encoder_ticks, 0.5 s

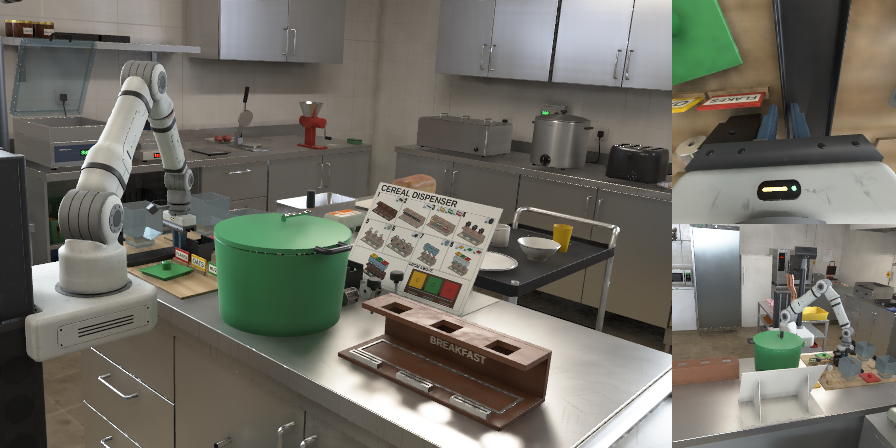R joints -36 40 107 -1 32 37, 484 302 28, 1 0 -100, 1 100 0, 18. Torso joints 589. Base. Camera -625 -1393 641, 70 67 -25, 70 -72 5
1643,2503,3266,2040,2418,2466,18,589,0,0,2048

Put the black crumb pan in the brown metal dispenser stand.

1643,2503,3267,2040,2416,2465,1,589,0,0,2048
